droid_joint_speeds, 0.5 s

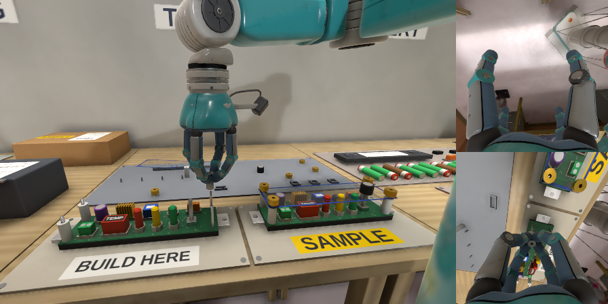R joints 79 72 -75 129 92 -82 -38, 361 -251 931, 1 0 -100, -36 93 0, 6, tips 0 -9 122, 9 0 122, 0 10 122, -11 0 121. L joints 88 103 -52 119 -58 108 -46, 311 399 1148, 0 0 -100, 0 -100 0, 126, tips 0 73 123, 73 0 123, 0 -73 123, -73 0 123. Torso joints 418. Base. Head -46 17. Camera 142 -67 1056, 67 -69 -29, -72 -70 0

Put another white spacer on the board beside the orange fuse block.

[-0.02, 0.00, -0.01, 0.01, -0.02, 0.01, 0.01, 1.00, 0.000, 0.000, 0.000, 0.000, 0.000, 0.000, 0.000, 0.000, 0.000, 0.000, 0.000, 0.000, 0.00, 0.00, 0.00, 0.00, 0.00, 0.00, 0.00, 0.00, 0.000, 0.000, 0.000, 0.000, 0.000, 0.000, 0.000, 0.000, 0.000, 0.000, 0.000, 0.000, 0.000, 0.000, 0.000, 0.000, 0.00, 0.00]
